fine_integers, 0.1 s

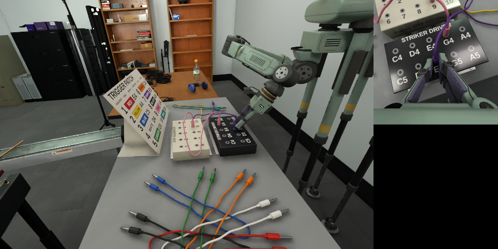R 523 321 72, 58 1 -81, -4 -100 -4, 13. Base. Camera 579 1001 447, 22 -84 -49, -97 -22 -6
52256,32092,7233,-29626,753,-9456,1276,0,0,0

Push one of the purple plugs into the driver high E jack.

52254,32093,7232,-29617,758,-9447,2776,0,-1,-1
